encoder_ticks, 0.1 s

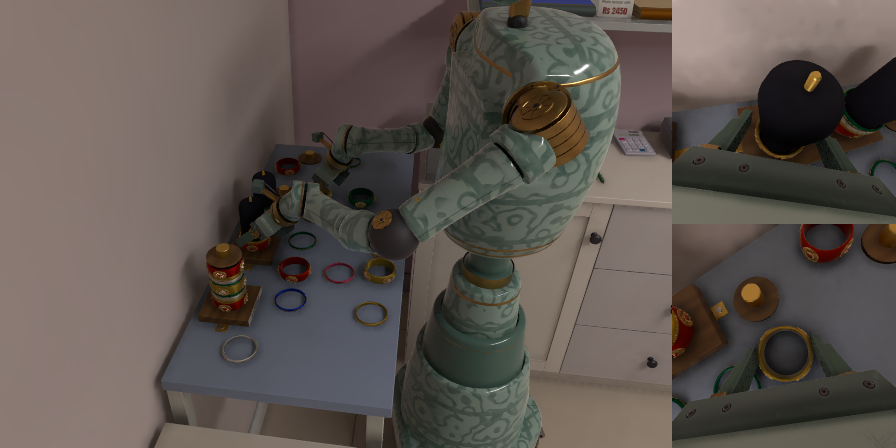R joints 5 20 -24 113 30 -111 -85, 415 -261 22, 42 -27 -87, -53 -84 1, 74. L joints 58 12 -83 72 40 -45 -128, 574 -40 55, 59 -43 -69, -59 -80 -1, 85. Torso joints 446. Base. Camera 452 1112 896, -5 -81 -58, -100 7 0
2109,2279,1776,3333,2390,782,1077,74,2705,2190,1102,2870,2501,1536,597,85,446,0,0,2048

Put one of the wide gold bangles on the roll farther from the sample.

2110,2276,1780,3340,2396,769,1077,68,2701,2199,1105,2890,2496,1525,606,85,446,0,0,2048
